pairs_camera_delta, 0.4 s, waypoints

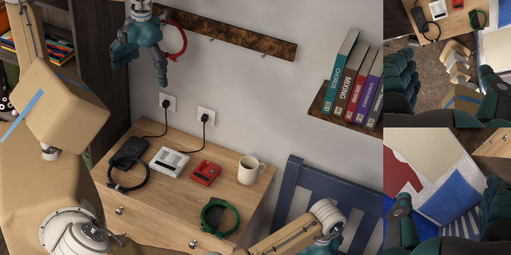R 337 428 1466, -4 74 67, -31 -65 70, 156, tips 0 -96 181, 43 93 184, 14 93 184, -14 93 184, -43 93 184. L -151 -185 1553, -4 74 67, 75 47 -47, 139, tips 0 84 181, 43 -80 184, 14 -80 184, -14 -80 184, -43 -80 184. Camera 1542, 4 -74 -67

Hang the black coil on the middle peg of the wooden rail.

R: position x=+0 y=+0 z=+0 rotation rx=+0.1 ry=+0.0 rz=+0.0 | L: position x=+0 y=+0 z=+0 rotation rx=+1.9 ry=-36.4 rz=-32.7 grip=-30 thumb thumb_x=+0 thumb_y=-15 thumb_z=+0 index index_x=+0 index_y=+18 index_z=+0 middle middle_x=+0 middle_y=+18 middle_z=+0 ring ring_x=+0 ring_y=+18 ring_z=+0 little little_x=+0 little_y=+18 little_z=+0
